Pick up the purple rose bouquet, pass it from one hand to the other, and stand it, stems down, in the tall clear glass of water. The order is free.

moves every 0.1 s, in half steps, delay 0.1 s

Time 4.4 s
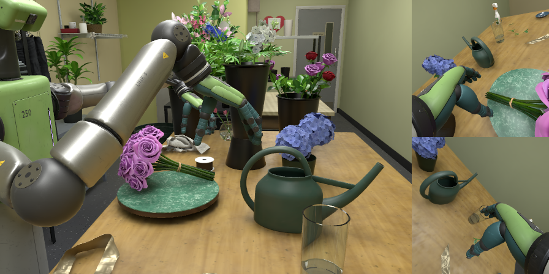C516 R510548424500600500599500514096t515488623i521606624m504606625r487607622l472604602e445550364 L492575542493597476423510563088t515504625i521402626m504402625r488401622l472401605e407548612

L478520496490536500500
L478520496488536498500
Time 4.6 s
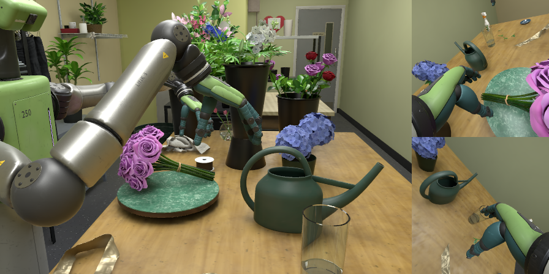C516 R510548424500600500599500514096t515488623i521606624m504606625r487607622l472604602e445550364 L489577541489596474432512572088t515504625i521402626m504402625r488401622l472401605e406549612

L476522493488536498500
L476522493488536500500
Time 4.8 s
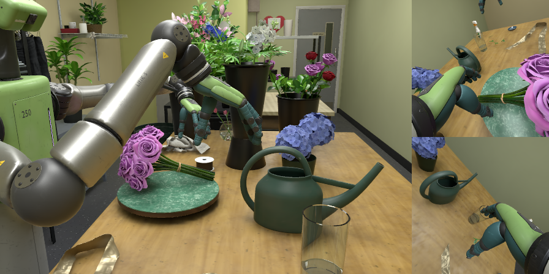C516 R510548424500600500599500514096t515488623i521606624m504606625r487607622l472604602e445550364 L486579540487595471443517580088t515504625i521402626m504402625r488401622l472401605e406551611

L478522496490536500500
L478520496490536498500e514508494
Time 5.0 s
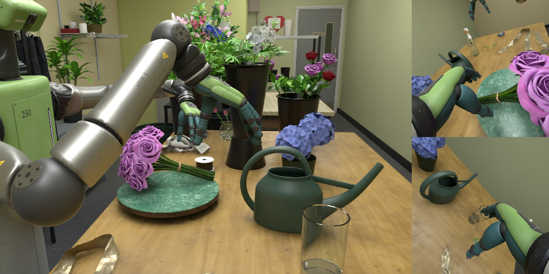C516 R510548424500600500599500514096t515488623i521606624m504606625r487607622l472604602e445550364 L484582540483593469454520586088t515504625i521402626m504402625r488401622l472401605e408552611

L476520493488536498500
L478520494490532500500
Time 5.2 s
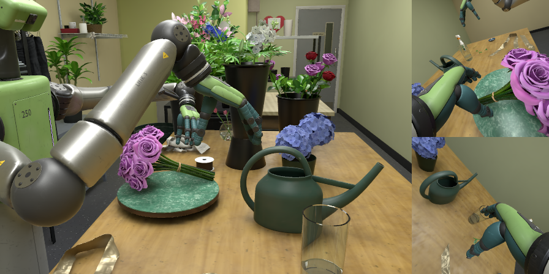C516 R510548424500600500599500514096t515488623i521606624m504606625r487607622l472604602e445550364 L481583539479592467466525591088t515504625i521402626m504402625r488401622l472401605e409553610

L482520496492530500500
L486514498492524500500
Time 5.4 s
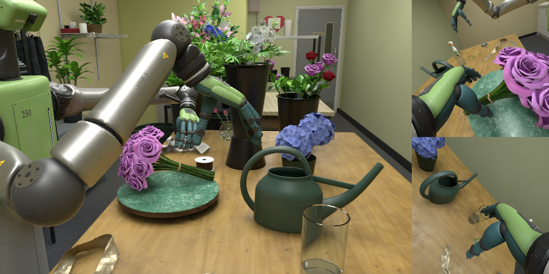C516 R510548424500600500599500514096t515488623i521606624m504606625r487607622l472604602e445550364 L479586538476591467477528593088t515504625i521402626m504402625r488401622l472401605e411555609

L488510498494518500500
hold
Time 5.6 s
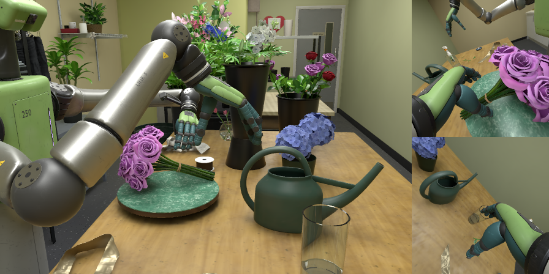C516 R510548424500600500599500514096t515488623i521606624m504606625r487607622l472604602e445550364 L477587538474590466483530594088t515504625i521402626m504402625r488401622l472401605e412556609

L498502498
hold
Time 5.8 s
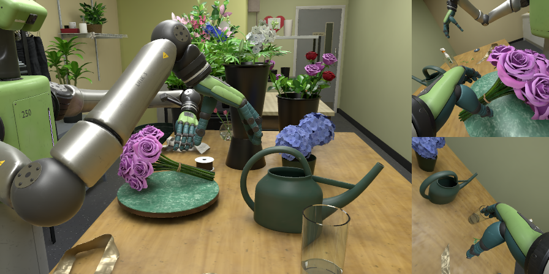C516 R510548424500600500599500514096t515488623i521606624m504606625r487607622l472604602e445550364 L477587538473590466484530594088t515504625i521402626m504402625r488401622l472401605e412556609

hold
L496518496500502500500
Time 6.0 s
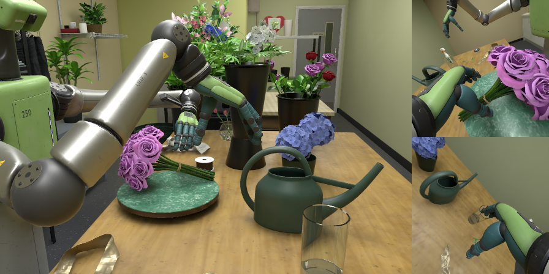C516 R510548424500600500599500514096t515488623i521606624m504606625r487607622l472604602e445550364 L477587538473590466484530594088t515504625i521402626m504402625r488401622l472401605e412556609

L492538490
L486554484
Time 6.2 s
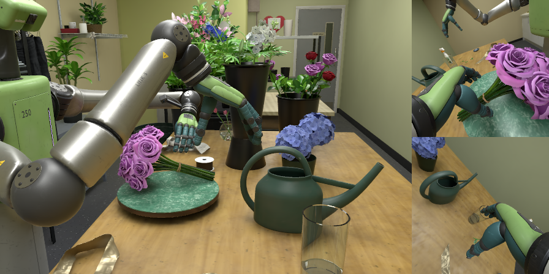C516 R510548424500600500599500514096t515488623i521606624m504606625r487607622l472604602e445550364 L476591537473590467485530594088t515504625i521402626m504402625r488401622l472401605e412557608

L484560482
L484556482
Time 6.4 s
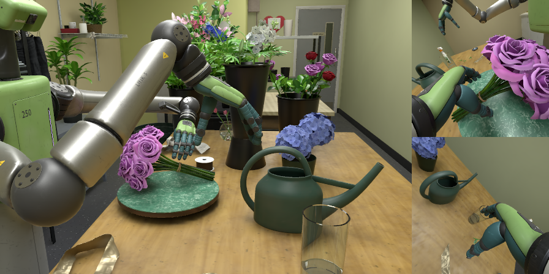C516 R510548424500600500599500514096t515488623i521606624m504606625r487607622l472604602e445550364 L474597535473590466485530594088t515504625i521402626m504402625r488401622l472401605e411559609

L486546484
L490534488
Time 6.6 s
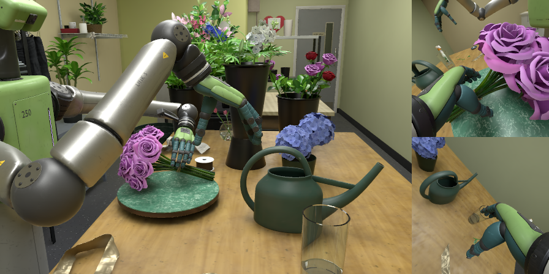C516 R510548424500600500599500514096t515488623i521606624m504606625r487607622l472604602e445550364 L473602533473590467485530594088t515504625i521402626m504402625r488401622l472401605e411560608

L494524492
L496512496
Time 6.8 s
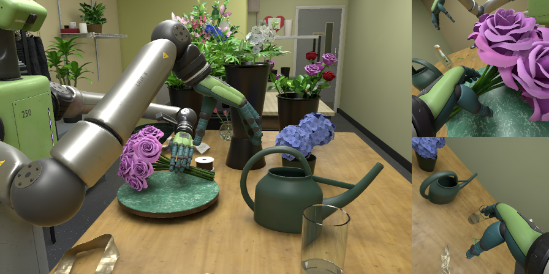C516 R510548424500600500599500514096t515488623i521606624m504606625r487607622l472604602e445550364 L472605532473590466485530594088t515504625i521402626m504402625r488401622l472401605e411561608

hold
L500500500
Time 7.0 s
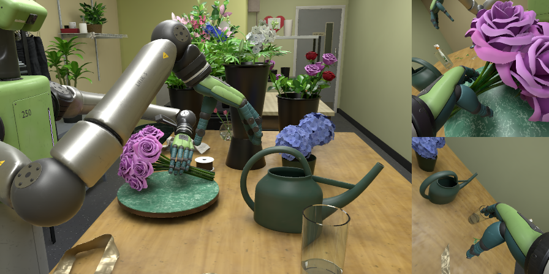C516 R510548424500600500599500514096t515488623i521606624m504606625r487607622l472604602e445550364 L472606532473590466485530594088t515504625i521402626m504402625r488401622l472401605e410561608

hold
Lt501494500i500504500m500507500r500508500l501506503
Lt503481500i500514502m500516500r500518501l498510504
Lt504466500i501518501m499512502r498517501l496516506
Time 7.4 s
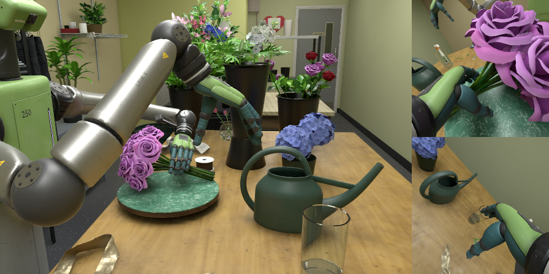C516 R510548424500600500599500514096t515488623i521606624m504606625r487607622l472604602e445550364 L472606532473590466485530594082t516501625i521404626m504405625r488405622l472404606e411561608

Lt503469501i502518501m499515500r497518499l497517504
Lt502475500i501517500m499514499r499517497l498517503
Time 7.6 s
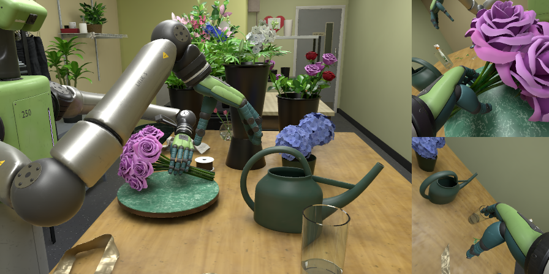C516 R510548424500600500599500514096t515488623i521606624m504606625r487607622l472604602e445550364 L472606532473590466485530594050t518481626i522417627m504415626r486418623l469413610e411561608

Lt501486499i500514500m500515498r500516497l500517502
Li499513499m501514498r502513498l502516500
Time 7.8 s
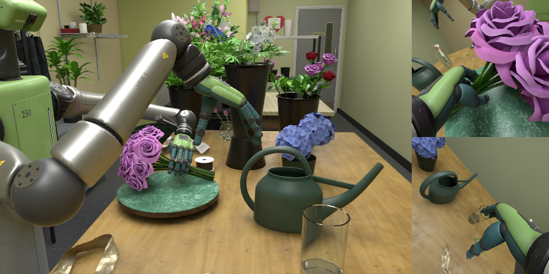C516 R510548424500600500599500514096t515488623i521606624m504606625r487607622l472604602e445550364 L472606532473590466485530594026t519467626i522426627m503425625r485429620l468424612e411561608

Lt500495499i499515498m501513498r502512498l504514499
Lt500490497i499517496m501513497r502512498l503508499
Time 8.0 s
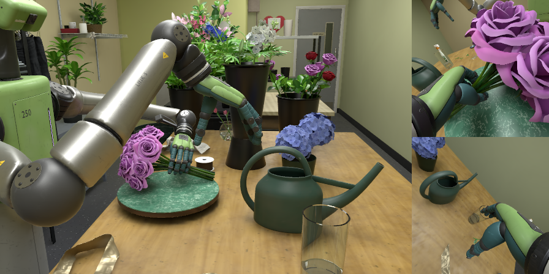C516 R510548424500600500599500514096t515488623i521606624m504606625r487607622l472604602e445550364 L472606532473590466485530594019t520466626i522431627m504433624r486436620l469435612e411561608

Lt499487496i499517495m500513497r501512497l503508498
Lt497483495i499517495m501512496r501513496l503509498
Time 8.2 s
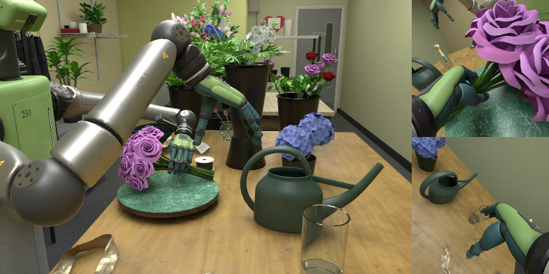C516 R510548424500600500599500514096t515488623i521606624m504606625r487607622l472604602e445550364 L472606532473590466485531594015t520468626i522435626m504440623r487440619l471439612e411561608

Lt496478493i499517494m501513495r502514494l503508498
Lt495472490m501513493r502514493l504507497
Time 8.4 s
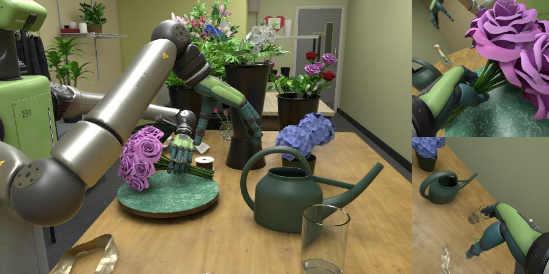C516 R510548424500600500599500514096t515488623i521606624m504606625r487607622l472604602e445550364 L472606532473590466485531594012t520469626i522439625m504445622r487444619l471443611e411561608

Lt494467487m500514491r502514492
hold
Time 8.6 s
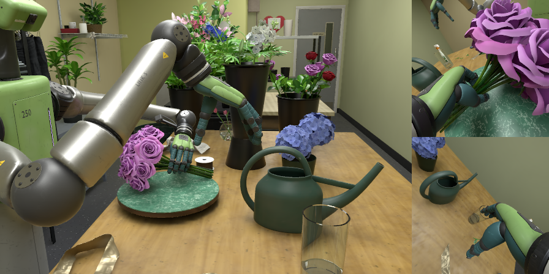C516 R510548424500600500599500514096t515488623i521606624m504606625r487607622l472604602e445550364 L472606532473590466485531594006t519466625i522441625m505450620r488449617l473447609e411561608

Lt492492499m499505498r502508497
Lt492491499m499506498r503510496l502503499
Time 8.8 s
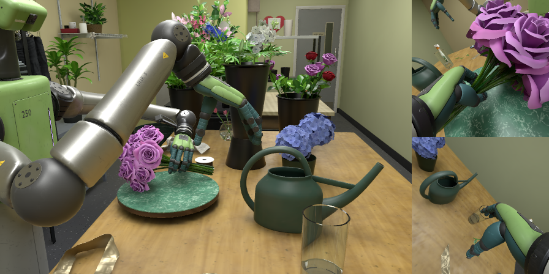C516 R510548424500600500599500514096t515488623i521606624m504606625r487607622l472604602e445550364 L472606532473590466485530594002t517463624i522441624m506452619r487452615l473447609e411561608

L500498500t493487498m499508497
R500498498504502500500 L498488500500498502500t495478494m501509495r502512494l502503498
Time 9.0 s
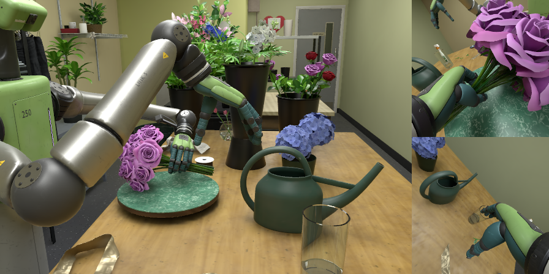C516 R510548424500600500599500514096t515488623i521606624m504606625r487607622l472604602e445550364 L472606532473590466485530594007t514470627i522443624m505453619r487453616l474448609e411561608

R498494496508502498500 L498476500498496506500t498469491m500508494r503512492
R496490492512504496500 L498460498494492508500t499465488i499510497m500508493r502512491e494482506
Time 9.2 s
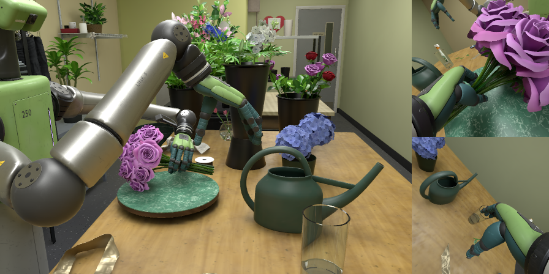C516 R510548424500600502599500513096t515488623i521606624m504606625r487607622l472604602e444550364 L472604532472590466483530594006t514470627i522443624m505454619r489454616l474448608e410560609

R496488492518506496500 L498444496492490512500
R496486488524508495500 L500430488490486516500
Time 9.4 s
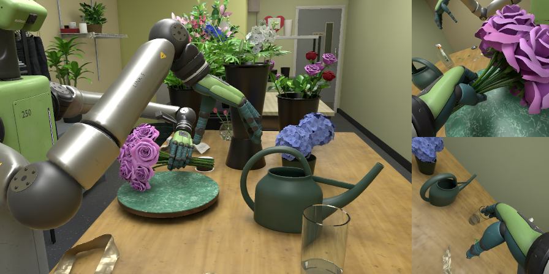C516 R510546423502600507599498511096t515488623i521606624m504606625r487607622l472604602e443551362 L471599532470588463479532592002t512465626i522441625m505455617r490457614l475449607e409558609

R496484484526510493500 L504420480488482520500t499492496m500497501r498493503
R494482484530510493500 L509414468483480524500t500490495m500498501r497487507l500502499
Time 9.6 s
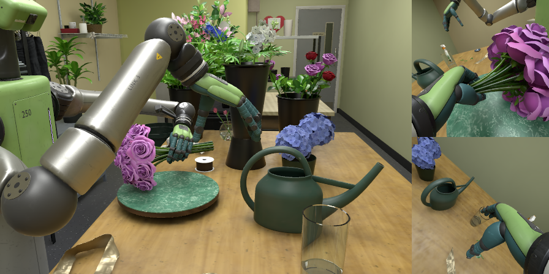C516 R510545422504599516600495508096t515488623i521606624m504606625r487607622l472604602e441553360 L472592530467584458472534590002t512464626i521440625m505455617r490462610l476450607e409557610

R494482484534512493500 L515414458481480526500t501491495r497486508l500501499
R494484484534512493500 L523422446479480526500t504484493r499495503l500501499
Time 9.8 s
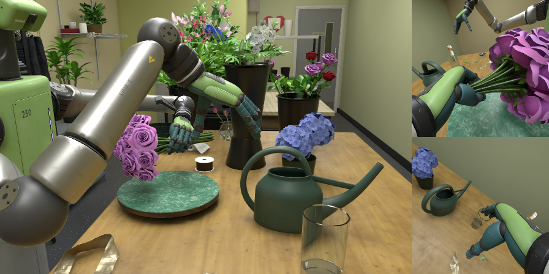C516 R509542421508596528600491503096t515488623i521606624m504606625r487607622l472604602e438556357 L472582526463578450462536585002t511465624i521443625m505453618r488452616l476450606e410556609

R494486484534512493500 L527428441479480526500t506480493i500509497r501503499
R494486484534512493500 L531434435477480526500t508477494r502505497e534504485
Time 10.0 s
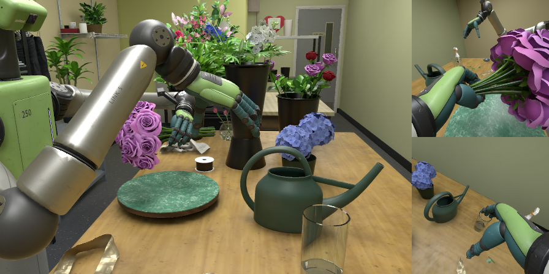C516 R509541419512591539599489497096t515488623i521606624m504606625r487607622l472604602e435559355 L475574519461571442453539579001t512464623i521444624m505453618r487449618l476451606e413557608

R494488482534512493500 L536438429477480526500e538504481
R494490484534512493500 L540446423477480526500
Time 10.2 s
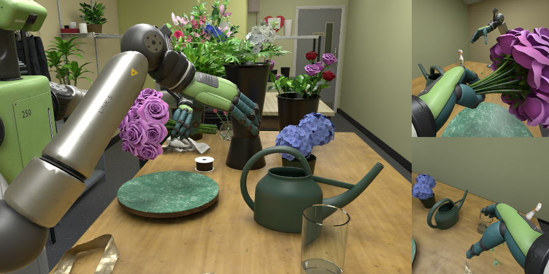C516 R509539418516585550599487491096t515488623i521606624m504606625r487607622l472604602e431563353 L479566512459562433443540572000t514462624i522442625m505453618r489453615l476450606e418558606

R494490486534512491500 L542452421477480524500r500501500e547530467
R492492486534512491500 L544456419477482524500i499513496r500501500e551544459
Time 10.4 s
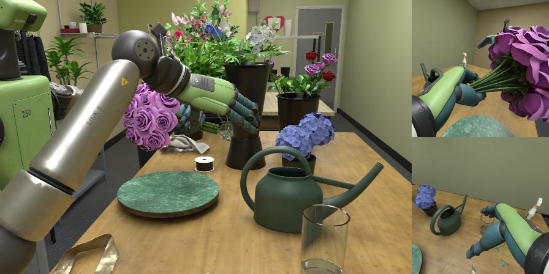C516 R508537417521577560598486484096t515488623i521606624m504606625r487607622l472604602e428566351 L483560503459553426435540565000t515461624i522440625m505453618r489453615l476450606e423560603

R492494484534510493500 L546460419477482524500e551538457
R494494486532510493500 L550464419476482521500t503481493
